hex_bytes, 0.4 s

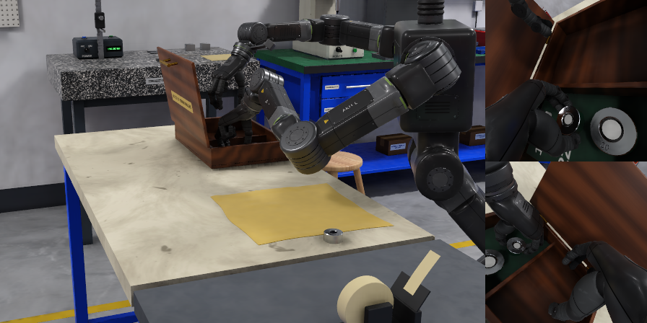R -38 405 1978, 2 100 -3, -78 0 -63, 66, tips 15 6 124, 24 87 125, 6 87 125, -10 40 66, -22 39 60. L -19 508 1847, 0 100 0, 87 0 -50, 42, tips 15 -18 124, 25 -75 126, 6 -74 126, -10 -42 56, -22 -42 51. Base. Camera 535, 0 28 96, 100 0 0

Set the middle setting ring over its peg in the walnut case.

8008008008008008004E68008008008008008008008008008008008008008008007F380C6417FB7FF83E6937FE8628037F779580380778D80580380982E7F780281E800800800
